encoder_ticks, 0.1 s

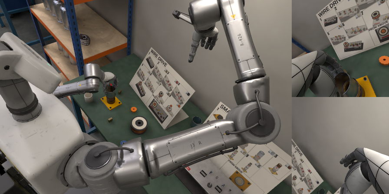R joints 93 60 -49 90 -105 96 -133, 645 -172 566, 0 0 -100, 100 0 0, 104, tips 9 -10 133, 25 112 135, 7 113 135, -11 113 131. L joints 14 33 -32 124 9 -89 49, 550 229 117, 0 0 -100, -100 -5 0, 48, tips 13 -16 134, 26 -80 135, 7 -80 135, -12 -46 60. Torso joints 877. Base. Camera -27 -405 1048, 55 36 -75, 63 -77 9
3102,2729,1496,3071,853,3138,536,104,9,-10,133,25,112,135,7,113,135,-11,113,131,2203,2424,1679,3464,2150,1039,2603,48,13,-16,134,26,-80,135,7,-80,135,-12,-46,60,877,0,0,2048

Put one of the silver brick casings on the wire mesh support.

3102,2729,1496,3071,853,3138,536,104,9,-10,133,25,112,135,7,113,135,-11,113,131,2203,2424,1679,3464,2150,1039,2603,34,12,-35,131,26,-71,134,6,-71,132,-12,-46,60,877,0,0,2048
